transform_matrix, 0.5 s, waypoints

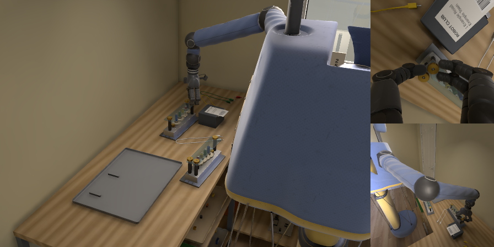R 639 -811 114, 0 0 -100, -57 82 0, 22, tips 0 -23 158, 15 22 160, -15 21 160. Base. Camera -69 1045 1127, 32 -80 -50, -93 -38 1
matrix: -0.824 -0.567 0.004 0.639 -0.567 0.824 0.001 -0.811 -0.004 -0.001 -1.000 0.114; gripper: 0.022; thumb: 0.000 -0.023 0.158; index: 0.015 0.022 0.160; middle: -0.015 0.021 0.160
base: 0.000 0.000 0.000

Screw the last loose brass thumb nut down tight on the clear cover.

matrix: -0.826 -0.564 0.005 0.640 -0.564 0.826 0.000 -0.809 -0.004 -0.003 -1.000 0.114; gripper: 0.013; thumb: 0.000 -0.018 0.158; index: 0.015 0.017 0.160; middle: -0.015 0.017 0.160
